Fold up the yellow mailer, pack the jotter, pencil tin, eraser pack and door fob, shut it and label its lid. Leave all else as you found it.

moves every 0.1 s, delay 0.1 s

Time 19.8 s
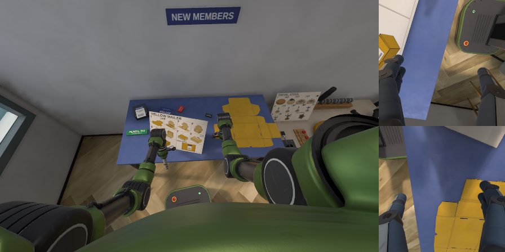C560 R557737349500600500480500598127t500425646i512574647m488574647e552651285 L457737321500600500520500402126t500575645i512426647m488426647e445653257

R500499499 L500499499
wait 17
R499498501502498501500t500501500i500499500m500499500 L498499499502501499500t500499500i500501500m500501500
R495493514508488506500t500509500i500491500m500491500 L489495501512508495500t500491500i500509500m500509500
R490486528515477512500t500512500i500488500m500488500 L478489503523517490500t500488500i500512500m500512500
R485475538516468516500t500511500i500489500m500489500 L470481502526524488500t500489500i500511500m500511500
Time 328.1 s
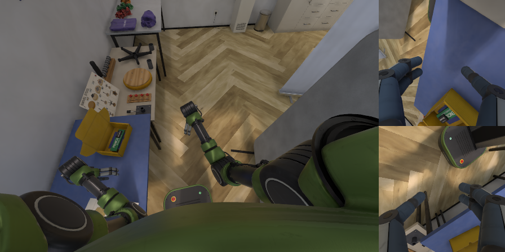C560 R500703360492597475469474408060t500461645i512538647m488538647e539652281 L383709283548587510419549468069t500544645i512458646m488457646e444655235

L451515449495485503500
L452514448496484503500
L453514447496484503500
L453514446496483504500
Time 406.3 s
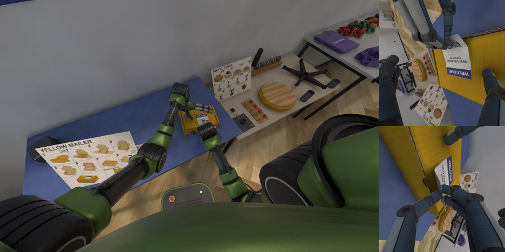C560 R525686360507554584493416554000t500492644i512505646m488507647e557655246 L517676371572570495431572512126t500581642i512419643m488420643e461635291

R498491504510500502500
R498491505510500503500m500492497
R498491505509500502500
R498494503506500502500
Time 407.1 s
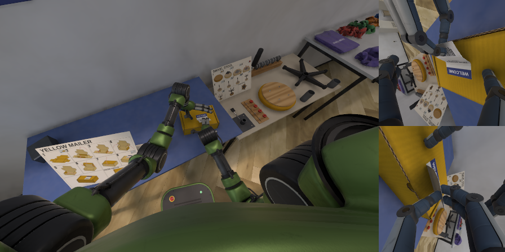C560 R524681362505540591497409540000t500492644i512504646m488506646e559654242 L517676371571570495431571512126t500582641i512419643m488420643e461635291

L497503504495495498500t500508496
R499498499 L496503509491489497500
R499495500502500500500 L496503513488485497500
R498492501504500500500 L495504513488485497500
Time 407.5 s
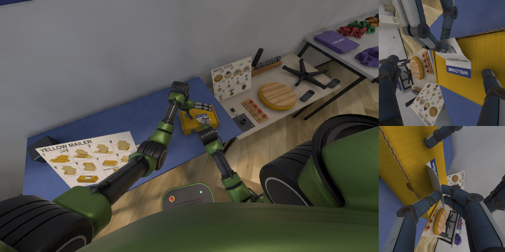C560 R524681363505540592497408540000t500492645i512504646m488507647e559654242 L517676374573568497432573499126t500581642i512419643m488420643e461633294

R498490502505500501500 L496504509491490497500
R498488502506500501500 L497504504495495498500
R499490503505500501500 L498504500
R498490503505500501500
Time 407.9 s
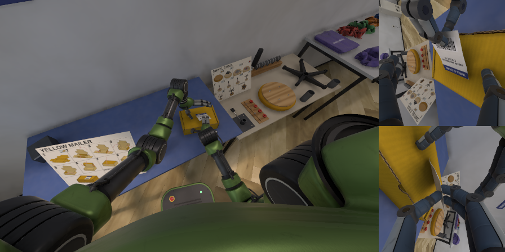C560 R524677364505534594497406534000t500493644i512505646m488506646e560654241 L516675377574567498433573487126t500581642i512419643m488420643e462630298

R498490503505500501500
R498490502505500501500 Lt500510495
R498490503506499501500 Lt500510494
R499490503506499502500
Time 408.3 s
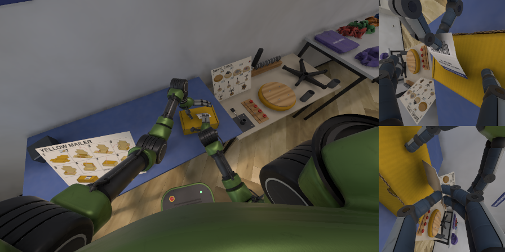C560 R523673365504528596499404528000t500493644i512505646m488506646e560653241 L516675377574567498433573487126t500581643i512419643m488420643e462630298

R499493502505500501500
Ri500493497
R499499500501500500500 Lt500510494
hold
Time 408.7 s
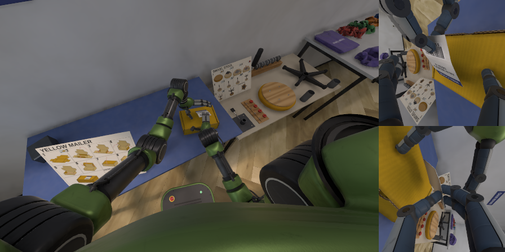C560 R523671366504524597500403524000t500493644i512505646m488506646e560653240 L516675377574567498433573487126t500581642i512419643m488420643e461630298

Lt500511494
R499500500
R498503506
R497506513 Lt500511493
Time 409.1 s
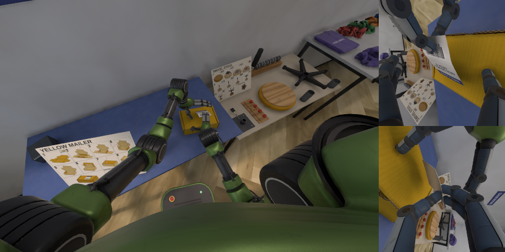C560 R523672366503524597500403524000t500493644i512505646m488506646e560653241 L516675377574567498433573487126t500582642i512419643m488420643e461630298

R496509519
R496509519
R497510513
R498510505499500500500
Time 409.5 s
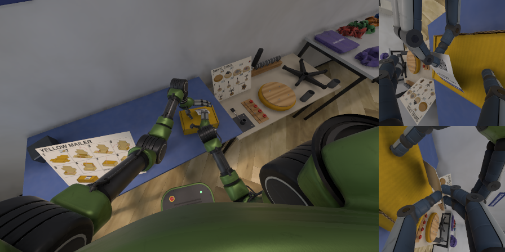C560 R522675373503524597500403524000t500493644i512505646m488506646e557654245 L516675377574567497433573487126t500581642i512419643m488420643e462630298

R500510498495500499500
R500509495490500498500 L497503498
R500508494487500497500 L498497500500500498500
R500508494485500496500t500507497i500492496 L499491502
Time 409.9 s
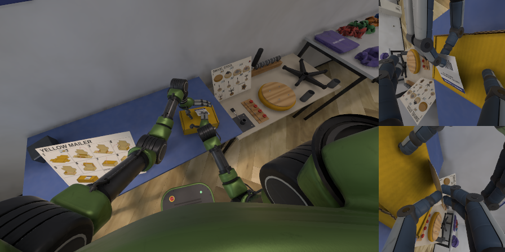C560 R522679372504533594498406533000t500493644i512505646m488506646e556655247 L516675377574567497433573487126t500584640i512419643m488420643e461630298

R500508495485500496500 L503488506500498497500
R500508495485500496500 L506488509501497498500t500499501
R500509496486500497500 L509492512502495498500t500492505
R500510497487500497500 L511494514502494499500t500491506
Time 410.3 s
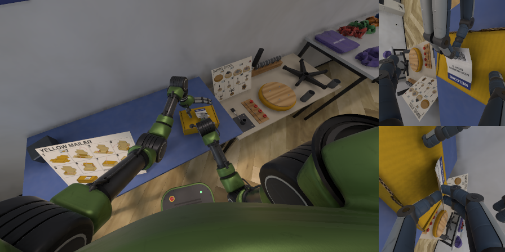C560 R523682370506548588494413548000t500492644i512505646m488506646e554655251 L518672379576565499435575486126t500590637i512419643m488420643e462628298

R499510499489501497500 L512497516502493499500
R499509500491500498500 L512498516502493500500
R499506499494500499500 L512499516503493500500
L511498515503493500500t500499500
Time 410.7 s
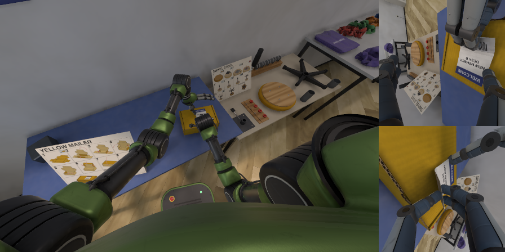C560 R523687370507559580492420560000t500492644i512504646m488506646e551655257 L523671386576565508437576482126t500582642i512419643m488420643e465624302

R499500499 L507498509
L503498504
hold
hold
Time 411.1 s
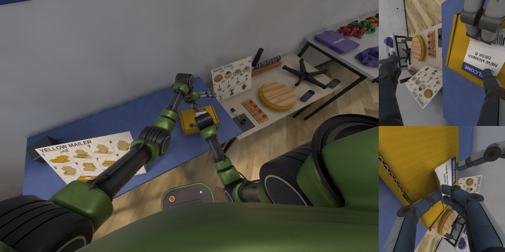C560 R522687370507560580492421560000t500492644i512504646m488506646e551655258 L525671389575564512438576481126t500582642i512419643m488420643e466622303

hold
hold
hold
L499500498
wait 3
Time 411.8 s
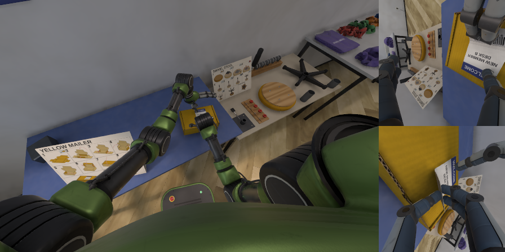C560 R522687370507560580492421560000t500492644i512504646m488506646e551655258 L525671389575564512438576481126t500582642i512419643m488420643e466623303

L504505501500499500500
L508511503
L507512503
L502509502500500501500
L497506500500500502500
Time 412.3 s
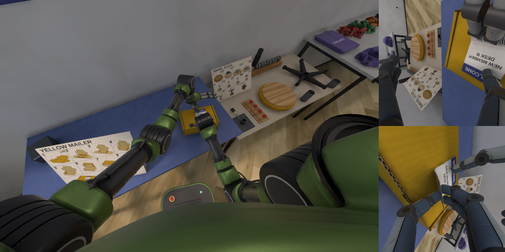C560 R522687370507560580492421560000t500492644i512504646m488506646e551655258 L527674390575564513438576480126t500581642i512419643m488420643e467621304

L496507499501500502500
L497507500501500501500
Rt500505498i500494497m500495498 Lt500505498
R500499500t500502499i500498499m500498499 L498505500t500507497
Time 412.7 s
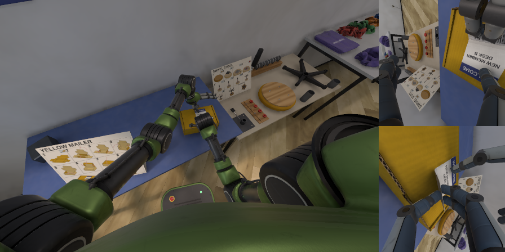C560 R522687370507560580492421560000t500492645i512504646m488506646e551655259 L526675390573567513436574479126t500577644i512419643m488420643e468619306

R500498501t500499500i500501500m500501500 Lt500508496
R499497501t500498500i500502500m500502500 Lt500509495
R499497501t500499500i500501500m500501500 Lt500510495
R499497501t500499500i500502500m500502500 Lt500511494
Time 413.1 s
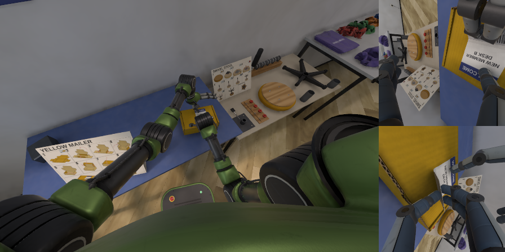C560 R522687371507560580492421560000t500490645i512505646m488507647e551655259 L526675391573567513436574479126t500577644i512419643m488420643e468619306

R500496501t500497499i500504500m500504500 Lt500512494
R500496501t500491500i500510501m500509500
R500496501t500490500i500510501 Lt500513493
R500496498t500492500
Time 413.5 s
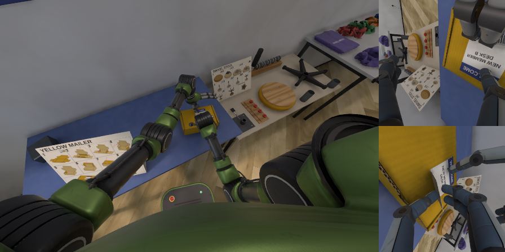C560 R522685371507560580492421560012t500483645i512512646m488513647e550655260 L526675391573567513436574480126t500578643i512419643m488420643e468619306

R500496496t500495500 Lt500513493
R501495494 Lt500514492
R501494493
R501493492t500503499
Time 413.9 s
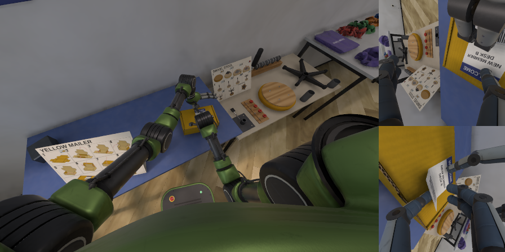C560 R522684370507560580492421560026t500474646i512517647m488517647e550655259 L526675390573567513436574479126t500579643i512419643m488420643e468619306

R501493491t500505499 Lt500514492
Rt500507498 Lt500514492
Rt500508498 Lt500514491
R501497496t500509498
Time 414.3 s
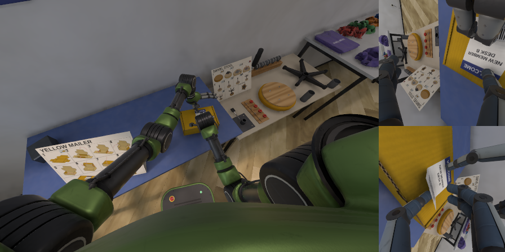C560 R523683369507560580492420560025t500475647i512517647m488517647e551655258 L527675390573567513436574479126t500582642i512419643m488420643e468619306

Rt500509498
Rt500509497
hold
R501496494t500507497
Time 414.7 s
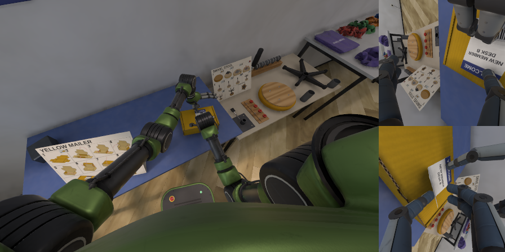C560 R523683369507560580492421560021t500479646i512517647m488517647e551655257 L527675390573567513436574479126t500582641i512419643m488420643e468619306

R501496491t500507497
R501495489 Lt500512493
R501495488t500507497
R502495488t500507497
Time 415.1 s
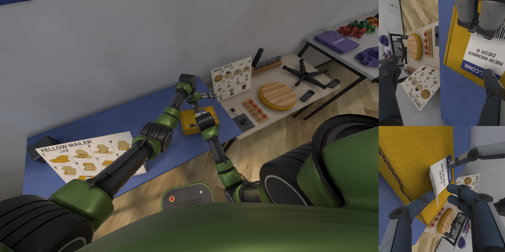C560 R523683367507560580492420560020t500480646i512517647m488517647e552655256 L526675391573568513435573479126t500582641i512419643m488420643e468619306

R503495488
hold
Rt500503499 Lt500509494
Rt500497502 Lt500508495
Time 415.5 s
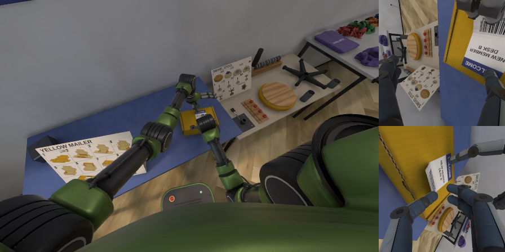C560 R524681364507560580492421560014t500486643i512517647m488517647e553655254 L526675391572568513435573480126t500585640i512419643m488420643e468619306

Lt500507496
R499500500t500497502 Lt500506497
Rt500498501 Lt500506497
Lt500505497
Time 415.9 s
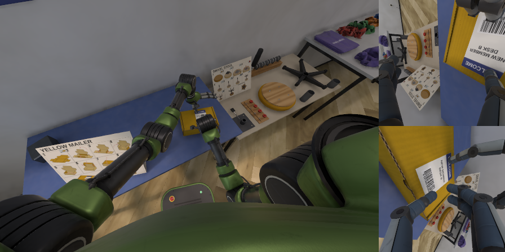C560 R524681364507560580492421560018t500482646i512517647m488517647e553655254 L526675391572568513435573480126t500585641i512419643m488420643e468619306

R500502494t500499500i500501500m500501500 L497504498501500497500t500496502i500504502m500503501
R502505485t500499500 L494498498502499495500t500495502i500503501
R503508476500501499500t500498500i500502500m500502500 L493493497503498493500m500501500
R504509471500502499500 L493490497504497492500t500494503i500503501m500502501
R504508469t500498500i500502500m500502500 L493491496503497493500t500491504i500505502m500504502
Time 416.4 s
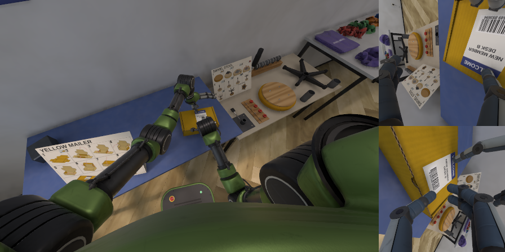C560 R525683358508560580492421561021t500481646i512518647m488518647e556655247 L524674390575565515438576480126t500580643i512423644m488422644e465624302

R504509468500502500500 L494496496503496495500t500498501i500501501m500500501
R503512476 L495500497503496496500t500496501i500503502m500508502
R501517488 L495502498503496496500t500498501i500504502m500505502
R499520499 L495503499502496496500t500494502i500507502m500507502
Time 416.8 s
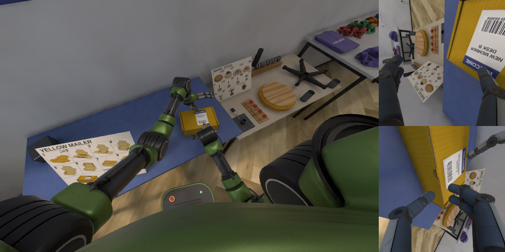C560 R526687349510560579493421561024t500479646i512520647m488520647e561653240 L523672390578559521444580480126t500574645i512425646m488427646e463629298

R498522503 L495502499502495496500t500495500i500505500m500506500
R498521504 L495503498502495497500i500505500
R499521503 L495502497503495497500t500498499i500503499m500504500
R499517502 L496503497503496497500t500496500i500503500m500505500
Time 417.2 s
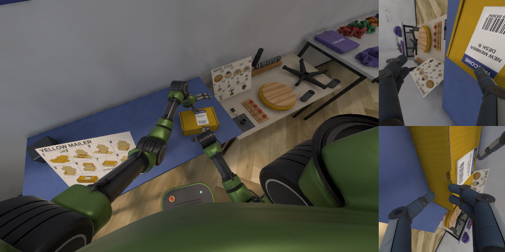C560 R526695349510560579493421561024t500479646i512520647m488520647e561653240 L521673389579555527449583479118t500568646i512433647m488434647e461632294

L496502498503496497500t500496500i500503500m500505500
L496503498502496497500t500496500i500504500m500505500
L496503498503495496500t500496500m500505500
L496503498503495496500t500496500i500510500m500505500
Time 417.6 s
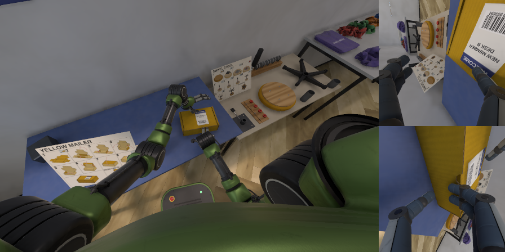C560 R526699350510560579493421561024t500479646i512519646m488520647e560653241 L520674389579551533453586479108t500564646i512437647m488440647e459636291

Ri500501500 L495503498503495497500t500496500i500504500m500505500
L495503498502496498500t500496500i500504500
L496507497500498500500t500496500i500503500m500502500
L496509497t500496500
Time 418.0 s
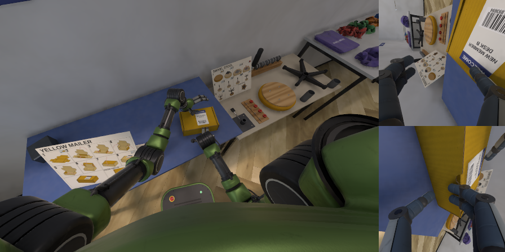C560 R526699350510560579493421561024t500479646i512519646m488520647e560653241 L518676389579548539457588479099t500559646i512443647m488445647e458638288

L496511498499500502500i500502500m500503500
Ri500502501 L497509493499500502500m500501500
L500506485
Ri500501501 L503504477t500505499
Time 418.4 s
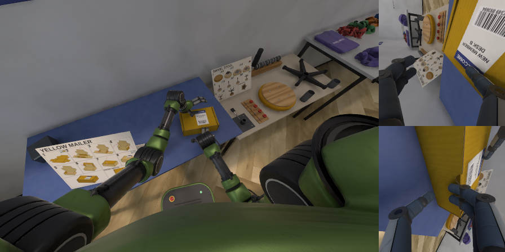C560 R526699350510560579493421561024t500479646i512519646m488520647e560653241 L517679388578549539456587478088t500551646i512445647m488446647e458639286

L505504473t500507499
L505503472t500508499
L505503472t500509499
Ri500502500 L504503473t500510499
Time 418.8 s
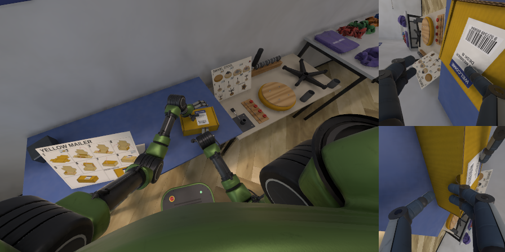C560 R526699350510560579493421561024t500479646i512519647m488520647e560653241 L519679381577550539455587478087t500550646i512445647m488446647e457643281

L505504472t500511498
L505504472t500512498
L505504472t500513498
L504504476t500513498
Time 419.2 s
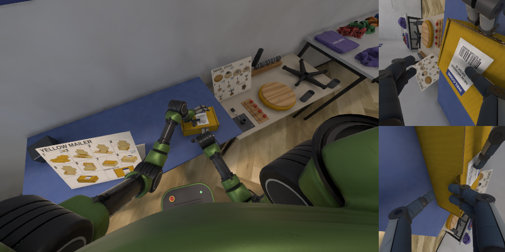C560 R526699350510560579493421561024t500479646i512519646m488520647e560653241 L520679372577550539455587478088t500551646i512445647m488446647e456647273

Lt500514498
L504499498499500499500t500514498
L508489513500500497500t500514498
L511485528t500514498
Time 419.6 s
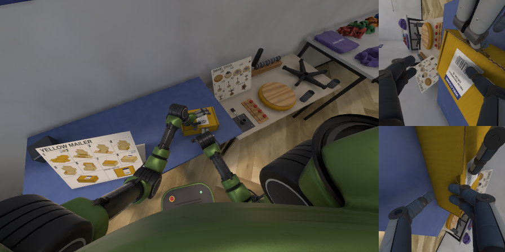C560 R526699351510560579493421561024t500479646i512520646m488520647e560653241 L521679367577550539455587479091t500553645i512445647m488446647e456648269

L510488541501500497500
L508493547t500499500
R500500499 L506496549t500491502
Ri500502501 L503500540500500501500t500490502
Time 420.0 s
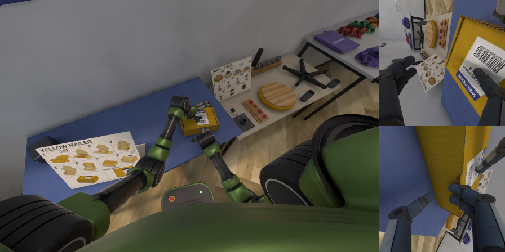C560 R526699350510560579493421561024t500479646i512520646m488520647e560653241 L525675380579547539458588479103t500566644i512445647m488446647e459643280

L500505524
L498510509499500502500
L498512501499500502500t500498500
Ri500501500 L499509495499500502500
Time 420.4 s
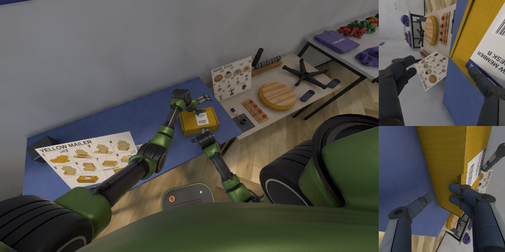C560 R526699350510560579493421561024t500479646i512521647m488520647e560653240 L526677391579548539457588478093t500556646i512445647m488446647e462635291

L502507485
Ri500499500 L504505477500500501500t500504500
Ri500499500 L505504472t500506499
L505503472t500508499
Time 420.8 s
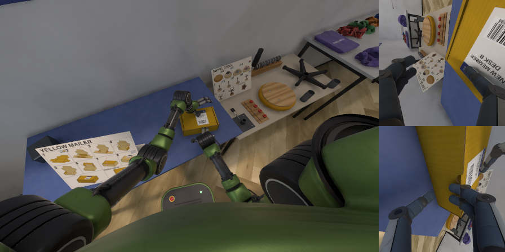C560 R526699350510560579493421561024t500479646i512520647m488520647e560653241 L526679386578550539455587478087t500550646i512445647m488446647e461639286

L506503472t500509499
L506503471t500510499
L505504471t500511499
L505504471t500511499
